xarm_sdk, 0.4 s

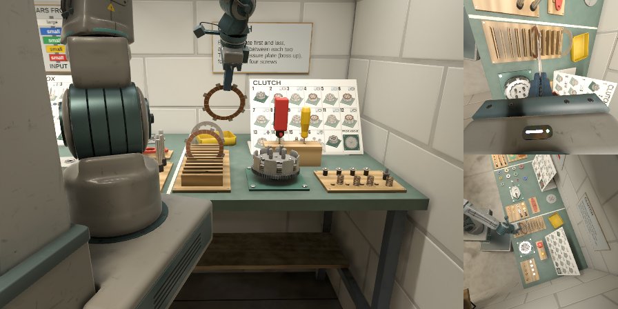R 539 -40 1058, 34 22 -91, 85 35 40, 2. Base. Camera -351 -319 1155, 91 27 -31, 29 -96 1
arm.set_servo_cartesian([539.4, -40.0, 1057.8, 156.3, -3.9, 114.2])
arm.set_gripper_position(16)
base.move(0.0, 0.0, 0.0)

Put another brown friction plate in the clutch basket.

arm.set_servo_cartesian([535.1, -92.9, 1021.5, 139.2, -4.5, 119.8])
arm.set_gripper_position(0)
